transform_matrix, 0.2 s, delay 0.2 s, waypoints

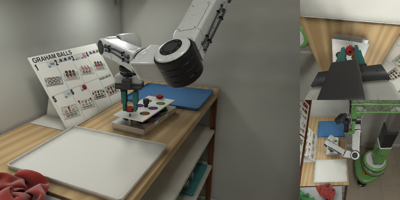R 594 106 93, 0 0 -100, 97 24 0, 28. Base. Camera 128 958 448, 39 -86 -32, -91 -41 -1
matrix: -0.245 0.970 0.000 0.594 0.970 0.245 -0.002 0.106 -0.002 -0.001 -1.000 0.093; gripper: 0.028
base: 0.000 0.000 0.000

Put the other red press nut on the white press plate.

matrix: -0.241 0.970 0.002 0.595 0.970 0.241 -0.001 0.106 -0.002 0.002 -1.000 0.087; gripper: 0.000
